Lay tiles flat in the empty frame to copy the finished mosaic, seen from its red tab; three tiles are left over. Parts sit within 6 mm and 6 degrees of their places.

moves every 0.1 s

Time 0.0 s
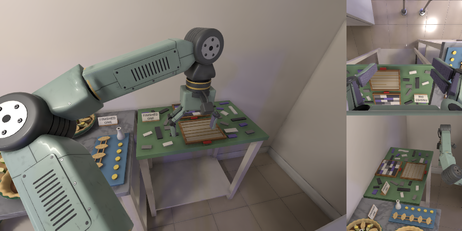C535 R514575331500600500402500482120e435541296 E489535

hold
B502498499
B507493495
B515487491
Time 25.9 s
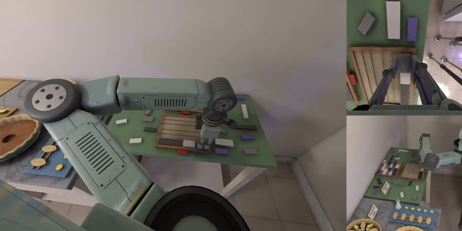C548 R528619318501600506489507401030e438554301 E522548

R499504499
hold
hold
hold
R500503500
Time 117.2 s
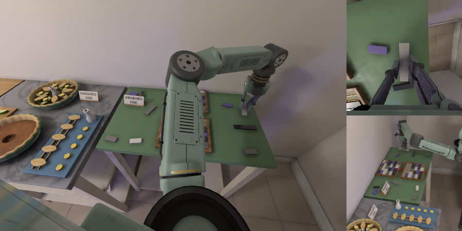C548 R586617368501600500595499468021e505552330 E522548

R451491487498524497500
R446498486498527497500
R446500486497527498500
R447500486497527498500
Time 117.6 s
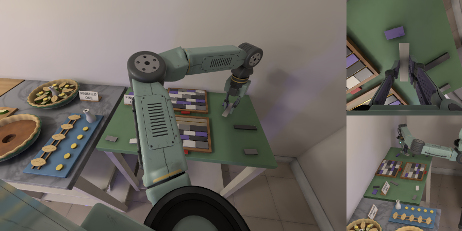C548 R563615362505600497576494435021e480551327 E522548

R446500485497528498500
R444501485496528499500
R446501486496527499500
R447501487496527499500
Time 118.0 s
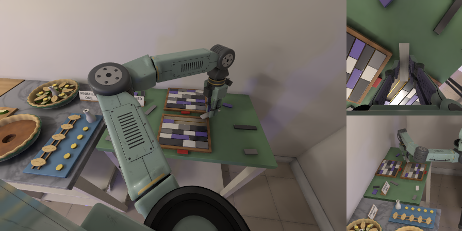C548 R540615356505599490543489410021e459554319 E522548

R447500486496527499500
R448501486496528500500
R453502487496527500500
R461505490496524500500
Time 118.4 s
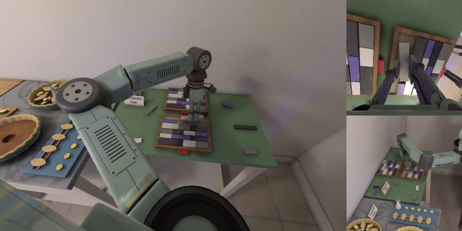C548 R518616350501599484504484401021e444559309 E522548

R474508493497518501500
R485508496498512501500
R493507499
R498504500500502500500
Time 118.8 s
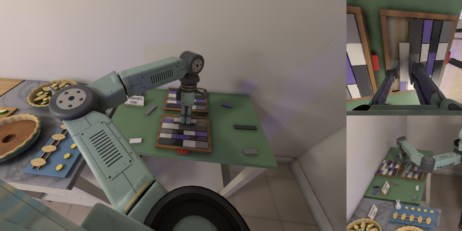C548 R512619349498598482490482402021e441562306 E522548

hold
hold
hold
R500503500
R500506500
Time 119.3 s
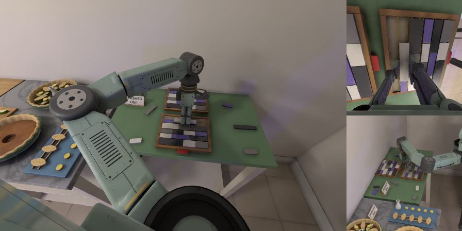C548 R512620349498598482489482402021e440562306 E522548

R500507500
R500505500
R499503501
hold
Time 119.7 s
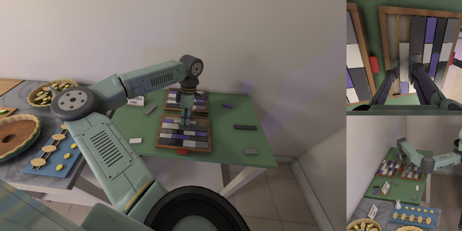C548 R512622349498598482489482402021e440563306 E522548

hold
hold
R500500500500500501510
R500500500500500501507
hold
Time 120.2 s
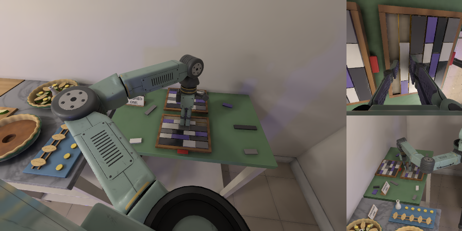C548 R512622349497598482489482402028e441563307 E522548

hold
R500496500
R500489500
R508486496501499499507
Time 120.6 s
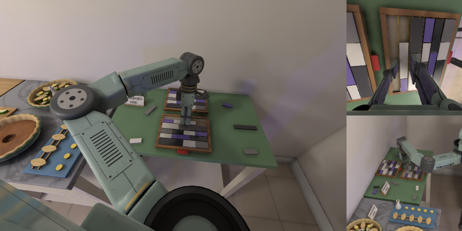C548 R512619349498598482489482402028e441562306 E522548

R522489487
R535494480502499500500
R541498477503498500500
R543500476503498500500
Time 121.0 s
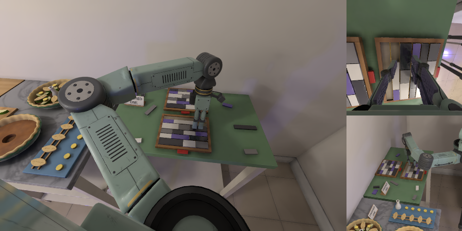C548 R527617340498599486492485401035e445559310 E522548

R544500475503498499500
R543500475503498499500
R543500475503498499500
R544500475503498499500
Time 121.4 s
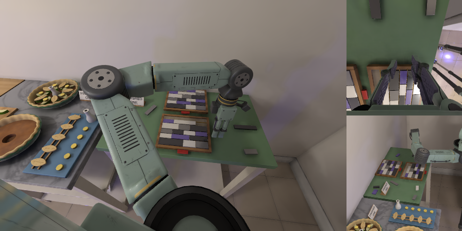C548 R546617329499600490494490401035e456555317 E522548

R544500476504498499500
R543500476504498499500
R543500476503498499500
R542501476503498500500
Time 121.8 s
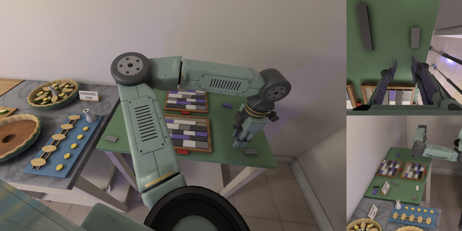C548 R565617319499600496497496400035e473551324 E522548

R539502478503498500500
R532505482503499499500
R520509488502499499500
R511510493
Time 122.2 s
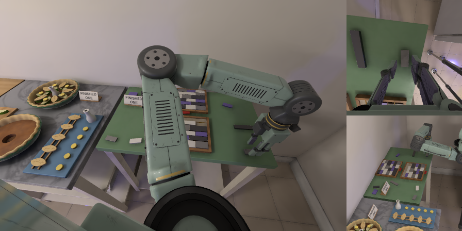C548 R577620312499600500499500400035e488548327 E522548

R504508498
R501505500
hold
R500500500
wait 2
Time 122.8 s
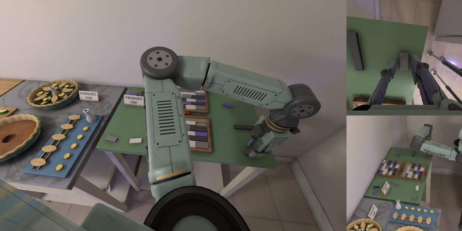C548 R577622311500600500499500400035e489549328 E522548

R500506500
R500511501
R500510500
R500506500
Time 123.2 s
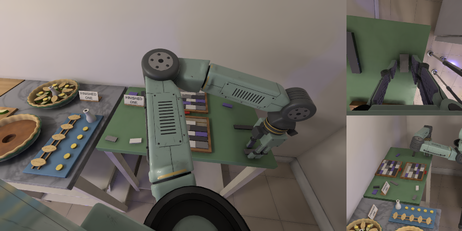C548 R577625311500600500499500400035e490551328 E522548

hold
hold
hold
R500500500500499500480
hold
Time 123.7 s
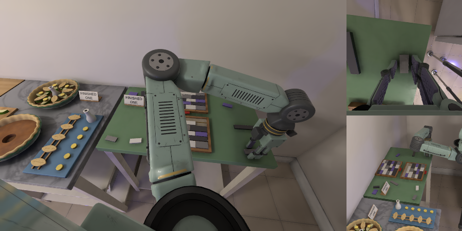C548 R577625311500600500500500400034e490551329 E522548

hold
hold
hold
hold
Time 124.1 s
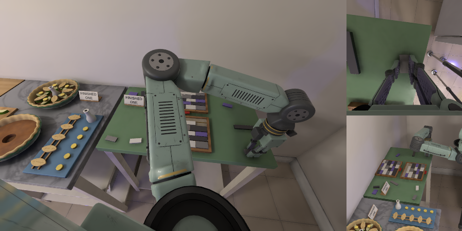C548 R577625311500600500500500400021e490551329 E522548

R500494500
R500485500500500500493
R493479506500501500504
R480478514498502500500
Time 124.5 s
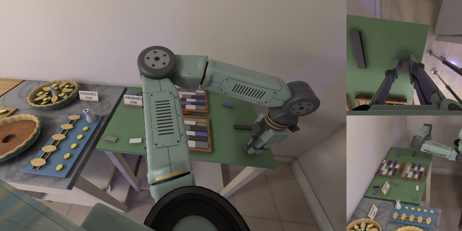C548 R575619313500600500499500400021e488548327 E522548

R468483523496502500500
R461492529496502500500
R457498533495502500500
R457500533495503501500
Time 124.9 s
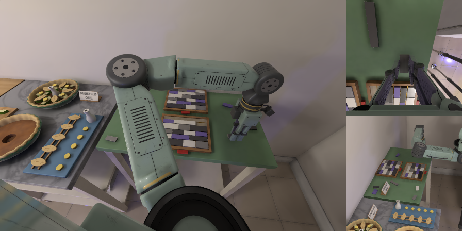C548 R558615326501600492496492400021e470551323 E522548

R456501533496503501500
R456501533496503501500
R457501532496503501500
R460502530496503501500
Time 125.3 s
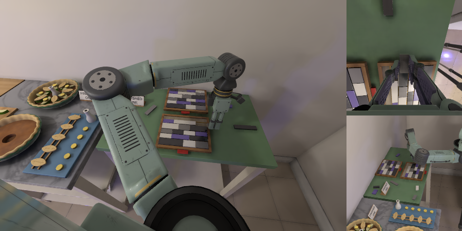C548 R540616340500599486491486401021e456557317 E522548

R468505524496502501500
R479508517497502501500
R488508510
R495507504
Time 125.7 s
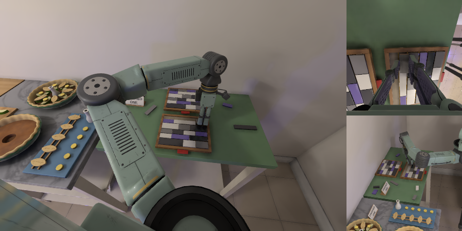C548 R531619346498598482489482402021e452560316 E522548

R499504501500500501500
hold
R500500500500500500500
hold
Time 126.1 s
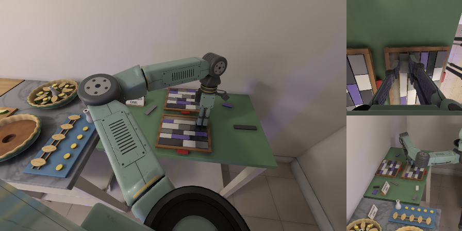C548 R531619347498598482489482402021e452560316 E522548

hold
R501503500
R501506500
R500506500
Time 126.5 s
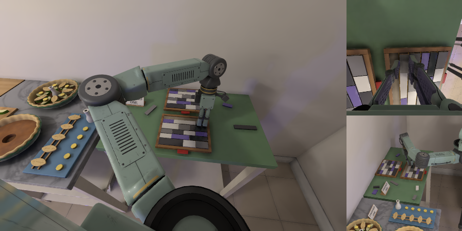C548 R531621347498598482489482402021e452561316 E522548

R500504501
R500503501
hold
R500501501
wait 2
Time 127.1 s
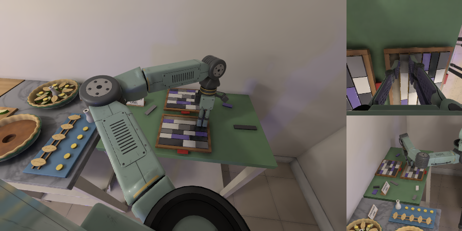C548 R531622347498598482489482402021e452562316 E522548

R500501501500501500510
R500501501500501500507
hold
hold
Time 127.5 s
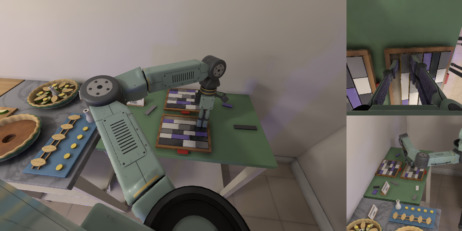C548 R531622347498598482488482402028e452562316 E522548

R500496499
R500488499
R495479504501502500500
R485472511501508500500
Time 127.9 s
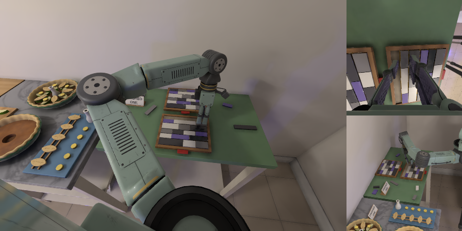C548 R530616348497598483486483403028e452559316 E522548

R474474519501513500500
R464485527502517499500
R458496531502519499500e487498489
R456500533503519499500e489492488
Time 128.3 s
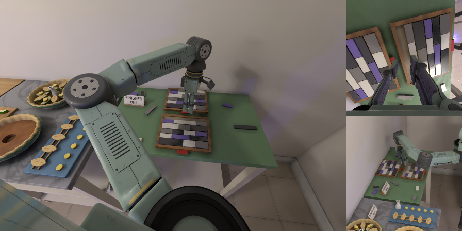C548 R514610360495599486461485409028e448558312 E522548

R455500533503519500500
R457500532503519499500
R456501533503519499500
R456500532502519499500
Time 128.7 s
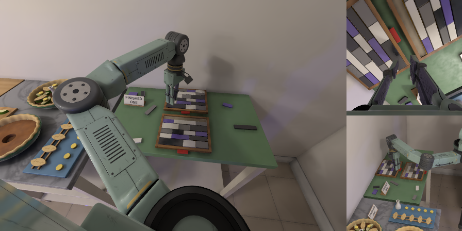C548 R495610374494599492437490423028e444558308 E522548

R455500533502519499500
R456501533503519499500
R457501532503519498500
R456500533502519498500
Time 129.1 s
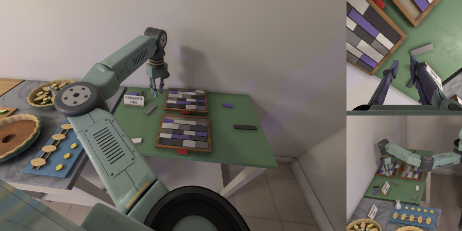C548 R476610388496600496418494443028e443561308 E522548

R456501534502519499500
R456502534502519499500
R460508530502519498500
R466518526502520498500
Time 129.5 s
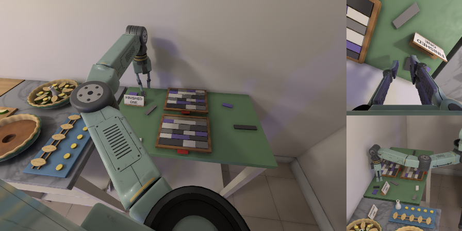C548 R458612402499600498405498468028e447564313 E522548

R477525518502517498500
R489524509501513499500
R497517504501509500500
R500510502
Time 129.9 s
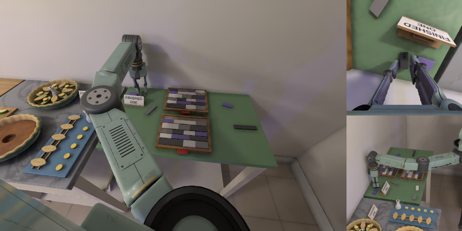C548 R453621405500600500401500486028e449569316 E522548

R500505501
hold
hold
hold
R500506500
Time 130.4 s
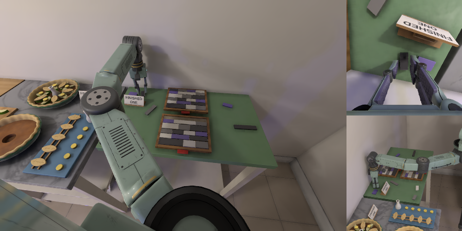C548 R453621405500600500401500485028e449570316 E522548

R500511500500499500500
R500511499
R500506499
R500502500
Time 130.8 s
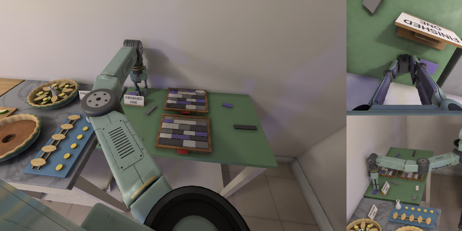C548 R453625405500600500401500484028e448571315 E522548

hold
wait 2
R500500500500500500487
hold
hold
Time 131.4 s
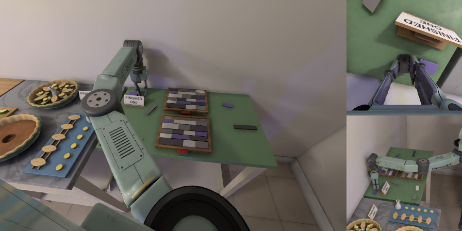C548 R453625405500600500401500484023e449571315 E522548

hold
hold
hold
R500495500500500500493
R500486500500500500504
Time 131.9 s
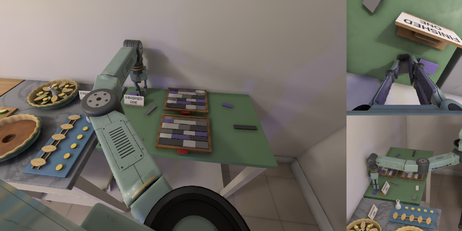C548 R453625405500600500401500484021e449571315 E522548

R503475497
R507466492
R514466483500494500500
R523476472499483501500
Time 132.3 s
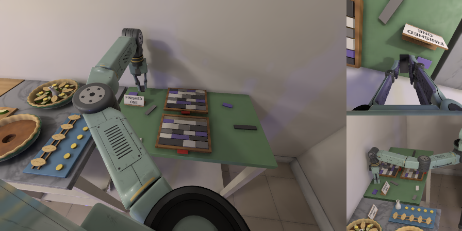C548 R456612402499600500402500481021e447565313 E522548

R530487465499476501500
R533494461499473501500
R533499460498473501500
R534501460498473500500
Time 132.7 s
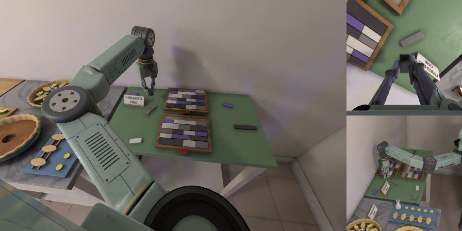C548 R470609386497600499416497446021e438561303 E522548

R534501461498473500500
R534500460498473500500
R534500460498473501500
R533500461497473500500
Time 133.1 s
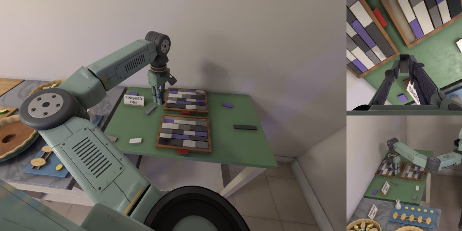C548 R484609368496600496443495418021e434558297 E522548

R530506465497473500500
R522515474498473500500
R514521484498476500500
R507523493498481499500
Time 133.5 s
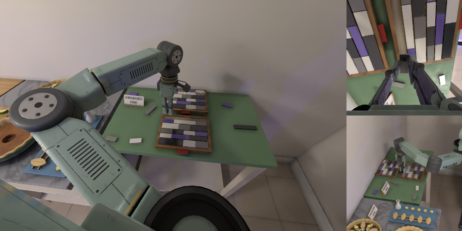C548 R493614357498600492478492403021e433556296 E522548

R502518499499488499500
R500511501
R500505500500498500500
hold
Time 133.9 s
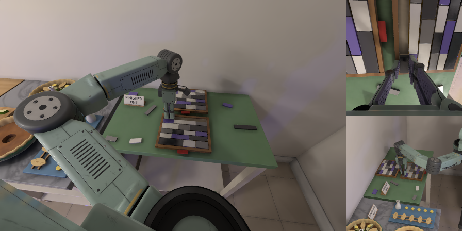C548 R494619357499600491489491401021e433559296 E522548

hold
hold
R499503500
R498506500
R498505500
